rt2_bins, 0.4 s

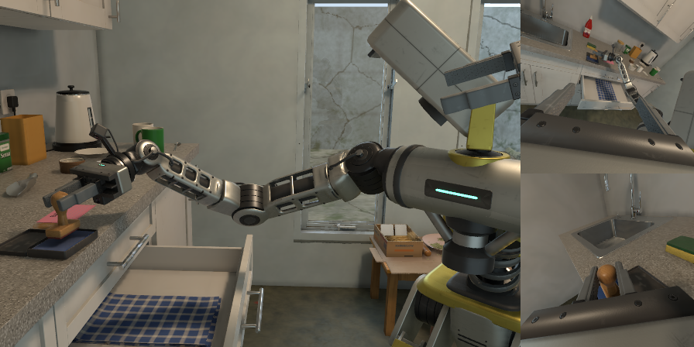R 624 -467 380, 94 26 -22, 27 -96 0, 29. L 297 66 585, 34 -88 -32, -87 -42 24, 110. Camera 896 352 613, -66 -72 -22, -74 67 1

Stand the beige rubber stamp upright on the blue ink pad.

0 128 128 119 128 128 128 210 128 128 128 128 128 128 0
